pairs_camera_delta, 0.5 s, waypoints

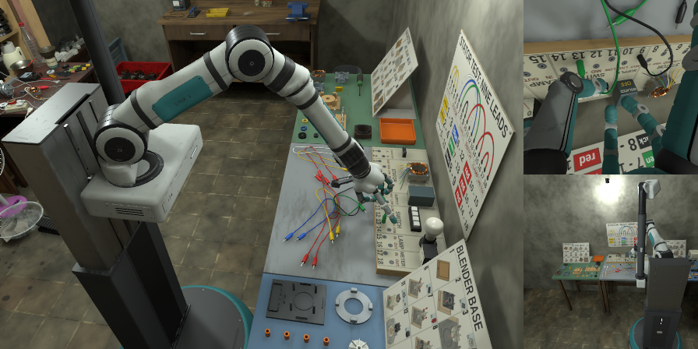R 375 60 1244, 54 48 69, 70 -71 -6, 30, tips 0 -23 146, 112 -37 129, 14 19 147, -13 18 147, -112 -37 129. Base. Camera 1017, -7 -75 -66

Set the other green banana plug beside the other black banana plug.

position x=-22 y=-24 z=+41 rotation rx=-22.6 ry=+1.3 rz=+9.9 grip=-1 thumb thumb_x=+0 thumb_y=+0 thumb_z=+0 index index_x=+0 index_y=+0 index_z=+0 middle middle_x=+0 middle_y=+0 middle_z=+0 ring ring_x=+0 ring_y=+0 ring_z=+0 little little_x=+0 little_y=+0 little_z=+0 | base forward=+0 left=+0 turn_left=+0.0
